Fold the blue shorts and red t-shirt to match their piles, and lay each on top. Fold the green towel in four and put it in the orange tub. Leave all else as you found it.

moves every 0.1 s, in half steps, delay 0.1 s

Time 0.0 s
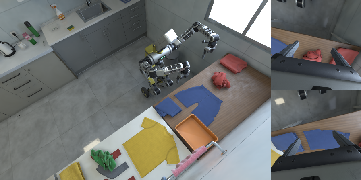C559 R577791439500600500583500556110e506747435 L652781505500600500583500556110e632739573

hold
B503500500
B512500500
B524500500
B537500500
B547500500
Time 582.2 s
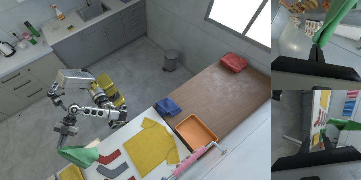C559 R290774364561547436550415485041e263759470 L370676267466531411591533476003e444706321

hold
hold
hold
hold
hold
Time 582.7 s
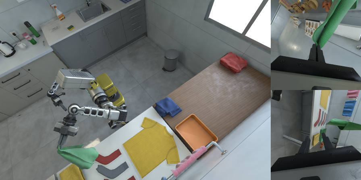C559 R290774364561547436550415485041e263759470 L370676267466531411591533476003e444706321

hold
hold
hold
hold
hold
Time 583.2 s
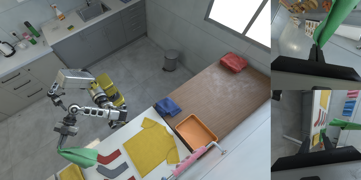C559 R290774364561547436550415485041e263759470 L370676267466531411591533476003e444706321

hold
hold
hold
hold
hold
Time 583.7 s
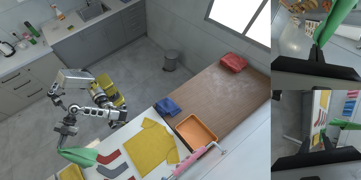C559 R290774364561547436550415485041e263759470 L370676267466531411591533476003e444706321

hold
hold
hold
hold
hold
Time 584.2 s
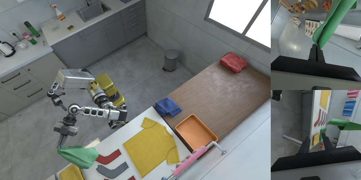C559 R290774364561547436550415485041e263759470 L370676267466531411591533476003e444706321

hold
hold
hold
hold
hold
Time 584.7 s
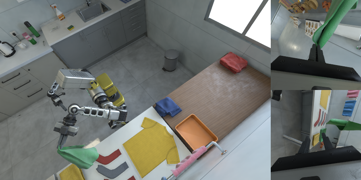C559 R290774364561547436550415485041e263759470 L370676267466531411591533476003e444706321

hold
hold
hold
hold
hold
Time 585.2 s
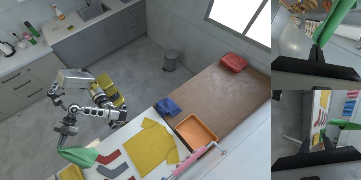C559 R290774364561547436550415485041e263759470 L370676267466531411591533476003e444706321

hold
hold
hold
hold
hold
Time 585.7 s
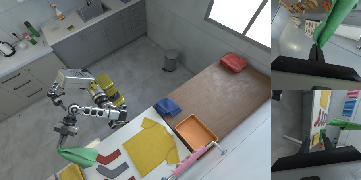C559 R290774364561547436550415485041e263759470 L370676267466531411591533476003e444706321

hold
hold
hold
hold
hold
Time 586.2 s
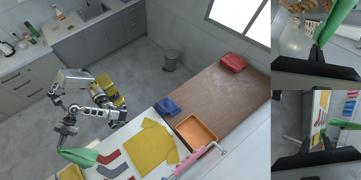C559 R290774364561547436550415485041e263759470 L370676267466531411591533476003e444706321

hold
hold
hold
hold
hold
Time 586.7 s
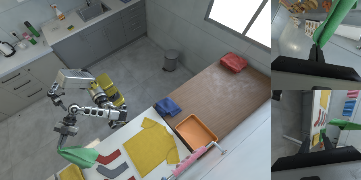C559 R290774364561547436550415485041e263759470 L370676267466531411591533476003e444706321

hold
hold
hold
hold
hold
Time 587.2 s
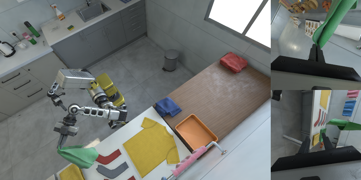C559 R290774364561547436550415485041e263759470 L370676267466531411591533476003e444706321

hold
R497500503503506494500 L497512497493502501500
R492502506506512489500 L493528496487502504500
R487504510507516484500 L492540494483504506500
R486506511507518482500 L492544494480504506500
R484506513507520482500 L489548494479504507500
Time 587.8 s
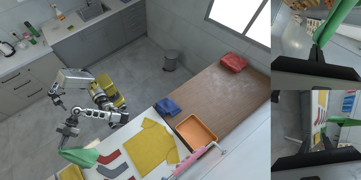C559 R288774365560545433543412479041e263759473 L369682266464523410590533473003e446712317

R483506514508520480500 L486550494479504510500
R482506516510522479500 L486550494480506508500
R482508516511524477500 L484544493482506507500e475602441
R482506516510524476500 L480532494484506507500e479574462
R479506516510526476500 L477522497489508506500e501532496
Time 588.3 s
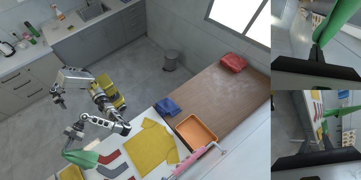C559 R283776369553540426519409465041e267759481 L365695265459503409586534462003e445736303

R477508517510526476500 L473512499493510504500
R480508517511526475500 L466508500497512506500
R479508516511526475500 L451506501503516506500
R480508514511524475500 L439506507503520506500
R482510513510524476500 L431504513504522507500
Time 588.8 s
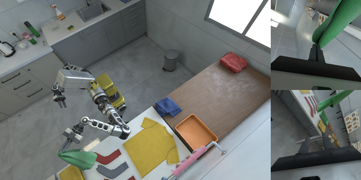C559 R278778374543537417488412455041e271758489 L356698264450496414580536452003e441742299

R483510511510524476500 L425502518507522507500
R483508508508522475500 L421504520508522506500
R487508507507520476500 L422504521510520507500
R492508506506518477500 L426504523511514508500
R493506501507516479500 L431504524513510507500
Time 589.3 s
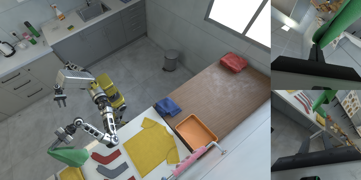C559 R273780376533535412458422453041e274757494 L336700269434498425567544440003e416753287

R493506499506514477500 L432508523514508506500
R496506499504514479500 L435510523518506504500
R497508497504514479500 L435512526523504503500
R497508497504514479500 L434516527525504500500
R496506496503514477500 L432518528528504497500
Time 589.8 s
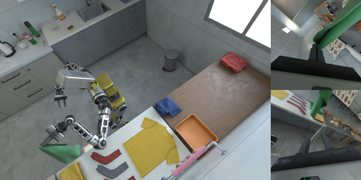C559 R272782376528533410437435457041e275757495 L318702275429507430561557444003e392753284

R497506497501514479500 L432520531531506494500e426480511
R497506497501514479500 L434522533531506494500
R496506496503514477500 L439522533531506494500
R497508494503514477500 L443522534533506493500
R500506494503514477500 L449522534533506493500
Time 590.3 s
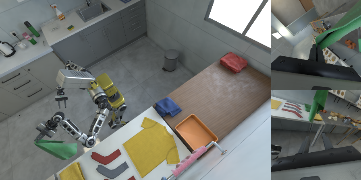C559 R271784375523530407421449464041e275757496 L302707283427527437561567457003e372749288

R499506496501514479500 L459522535530504493500
R499506496501514479500 L466522537525504494500e470482516
R499508496501512479500 L473522535524502493500e486478508
R499506496500512480500 L479522535524500493500e490476507
R499506496500512480500 L483524537524496493500e489476508
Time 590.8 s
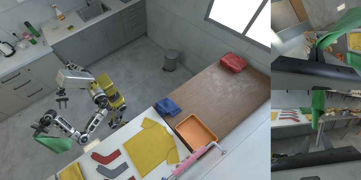C559 R270786374516528405408470475041e275758495 L289714293427549452565572475003e362745292

R497506497501512482500 L484528535524492490500e487476510
R499504496503510483500 L486530534524490487500e480476514
R499506496501510484500 L487530533524488487500e483474514
R497506497501510484500 L489530534524486487500e482476516
R499506499501508484500 L490530533524484487500e486474514
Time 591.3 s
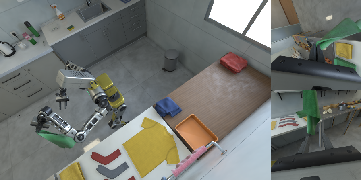C559 R270787373512526404402485484041e275758495 L285720302435564459572569494003e358739295

R499502496500508489500 L490528530523484486500e486476514
R500504497500508489500 L493526527521486487500e486478514
R500502497500506492500 L493524524520488489500e492480511
R499504499501504493500 L494520520516488490500e492482511
L496516518514490492500e493484510
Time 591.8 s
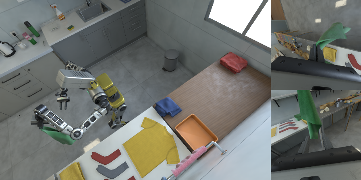C559 R269788372507526404400498492041e274757494 L282728310449579466579559518003e355733299

L497512514511492494500e496488507
R503500500500500500500 L499506507e496494504
Le499498501
R500500500 L501500501501500499500
L500500500
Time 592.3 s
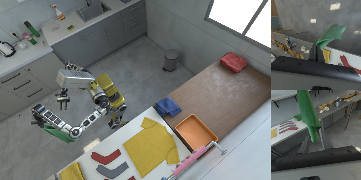C559 R270789372507526404400500493041e274757494 L281731313456585470580552529003e354730300

hold
hold
hold
hold
hold
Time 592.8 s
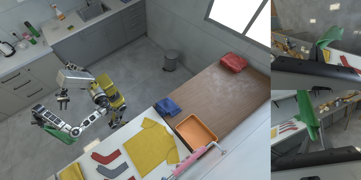C559 R269789372507526404400500493041e274757494 L281731313456585471581551529003e353730301

hold
hold
hold
hold
hold
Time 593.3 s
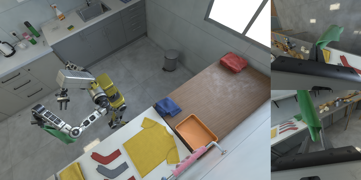C559 R269789372507526404400500493041e274757494 L281731313456585471581552529003e353730301

hold
hold
hold
hold
hold
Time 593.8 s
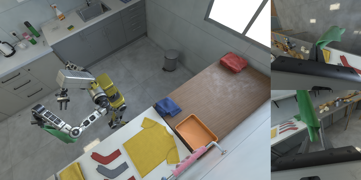C559 R269789372507526404400500493041e274757494 L281731313456585471581552529003e353730301

hold
hold
hold
hold
hold
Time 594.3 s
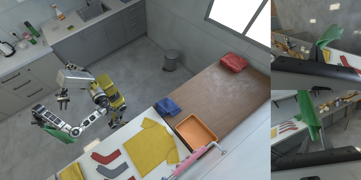C559 R269789372507526404400500493041e274757494 L281731313456585471581552529003e353730301

hold
hold
hold
hold
hold
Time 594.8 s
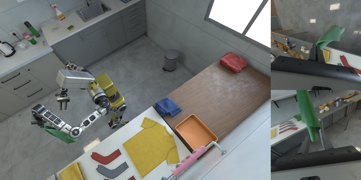C559 R269789372507526404400500493041e274757494 L281731313456585471581552529003e353730301

hold
hold
hold
hold
hold
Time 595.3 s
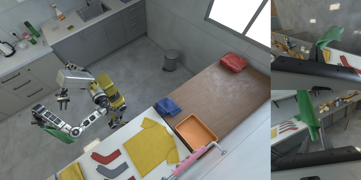C559 R269789372507526404400500493041e274757494 L281731313456585471581552529003e353730301

hold
hold
hold
hold
hold
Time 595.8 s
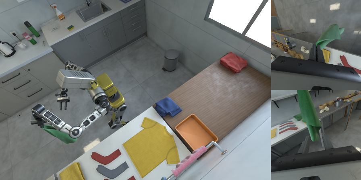C559 R269789372507526404400500493041e274757494 L281731313456585471581552529003e353730301

hold
hold
R501502496500506500500 L494500500501496501500
R506502492500510500500 L490500499504492504500e501492501
R508502489499514499500 L486502497506488506500e506488500
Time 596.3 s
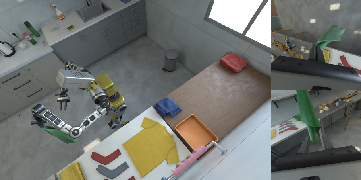C559 R269789372506526404400500494041e274756494 L281731313456585470580552529003e353730301

R508502489499518499500 L484500496506488506500e500488503
R510504487500520500500 L480502497507486504500e497492506
R508506486499520501500 L477502497507486507500e496490507
R510506484499520501500 L476502496508484508500e499488507
R513506484500522500500 L476500496508482508500
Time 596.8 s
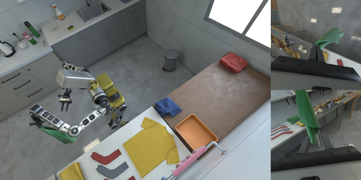C559 R272790368489525404401500511041e270752488 L276732312456584470573553542003e353727302

R511504483500522500500 L476500496508482508500
R511504483500522500500 L476502496508482508500
R510504482500522500500 L475502494510482510500
R511504480500520500500 L475502494510480510500
R511502477497520500500 L473502496508480508500
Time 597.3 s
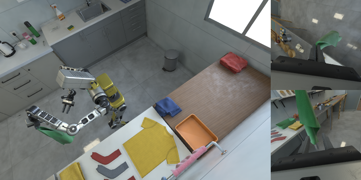C559 R275791363470525408405500531041e264753476 L269732311454584470561554558003e350727305

R508502475497522500500 L473502496508482508500
R508502469500522500500 L475502494508482508500
R508502463500524500500 L476502493508482508500
R510502462499524501500 L476502496508482508500
R510502462499524501500 L477502497508484508500
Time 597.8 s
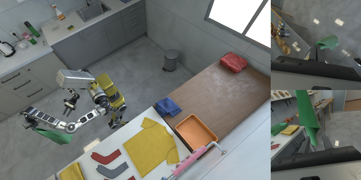C559 R278792356452524415413500549041e260758455 L262733310453583469545553572003e346727309

R508502460500522500500 L480502497507486507500
R507502462500522500500 L482500496507486507500
R508502466499520501500 L483500497506486506500
R507500470499516501500 L484500499506488506500
R506500475500514500500 L487500499504492504500
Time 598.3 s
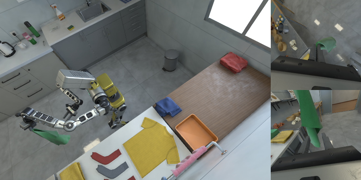C559 R280792345436523427425500566041e263765433 L257734309453582468532550581003e342727312

R504500482500510500500 L490500499503494503500
R503502489500506500500
L499500499501498501500
R500500500 L500500500
hold
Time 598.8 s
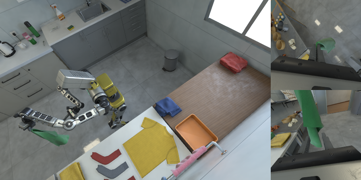C559 R281793341430523432431500572041e266767425 L255734308452582468527549583003e341727314

hold
hold
hold
L501498501
hold
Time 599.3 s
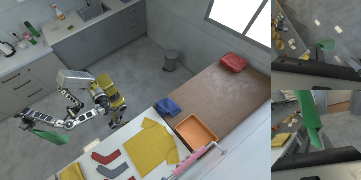C559 R281793341430523432431500572041e266767425 L255734308452582468526548584003e341727314

hold
hold
hold
hold
hold
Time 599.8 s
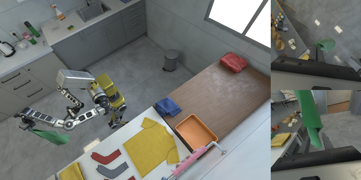C559 R281793341430523432431500572041e266767425 L255734309452582468526548584003e341727314

hold
hold
hold
hold
hold
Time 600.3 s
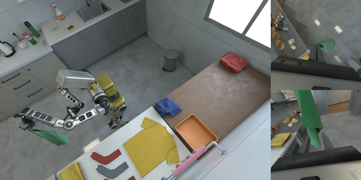C559 R281793341430523432431500572041e266767425 L255734309452582468526548584003e341727314

hold
hold
hold
hold
hold
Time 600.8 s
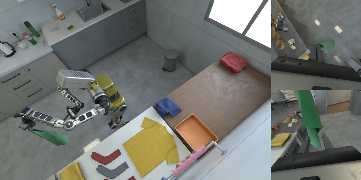C559 R281793341430523432431500572041e266767425 L255734309452582468526548584003e341727314

hold
hold
hold
hold
hold
